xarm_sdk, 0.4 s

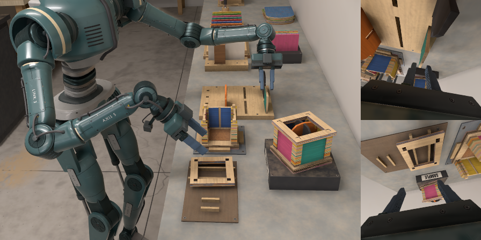R 553 -197 131, 63 28 -73, -40 92 0, 82. L 608 273 87, 22 -60 -77, 94 34 0, 24. Base. Camera 945 -1049 758, -41 76 -51, 90 44 -6
right.set_servo_cartesian([553.2, -196.7, 130.6, 179.7, 43.4, -156.7])
right.set_gripper_position(633)
left.set_servo_cartesian([608.3, 273.3, 87.1, -180.0, 40.0, 110.1])
left.set_gripper_position(188)
base.move(0.0, 0.0, 0.0)

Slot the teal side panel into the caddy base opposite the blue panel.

right.set_servo_cartesian([553.5, -196.7, 130.8, 179.7, 43.4, -156.7])
left.set_servo_cartesian([608.4, 273.3, 60.7, -180.0, 40.0, 110.1])
base.move(0.0, -0.2, 0.0)
